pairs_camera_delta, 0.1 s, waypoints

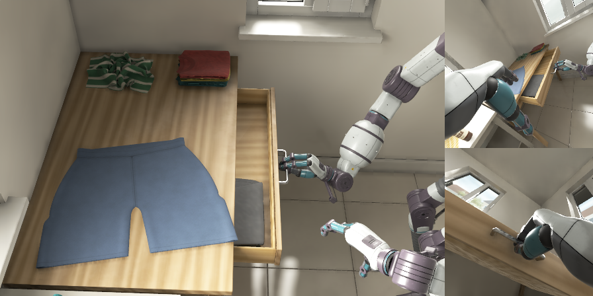R 235 73 2082, -100 3 8, -8 -67 -74, 0, tips 21 51 152, 29 65 155, 7 60 153. L 335 277 1469, -22 43 87, 59 78 -24, 119, tips 21 13 152, 30 -130 154, 6 -130 154. Base. Camera 1618, 1 -67 -74

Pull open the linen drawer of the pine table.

R: position x=+23 y=+0 z=+2 rotation rx=+0.2 ry=+0.1 rz=+0.0 thumb thumb_x=+4 thumb_y=+28 thumb_z=-13 index index_x=+0 index_y=-24 index_z=-11 middle middle_x=+0 middle_y=-5 middle_z=-2 | L: position x=+1 y=-1 z=+0 rotation rx=-0.1 ry=+0.0 rz=+0.0 | base forward=+0 left=+0 turn_left=+0.0
